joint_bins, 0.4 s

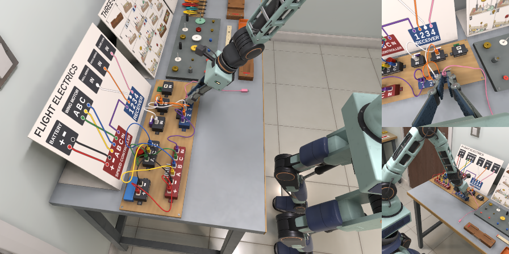R joints 19 34 1 122 -50 -12 33, 562 -132 68, 54 -1 -84, 0 -100 1, 11. Torso joints 357. Base. Camera 478 473 764, 8 -57 -82, -99 -13 -1

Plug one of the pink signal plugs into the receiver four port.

123 132 123 127 133 124 124 0 128 128 128 128
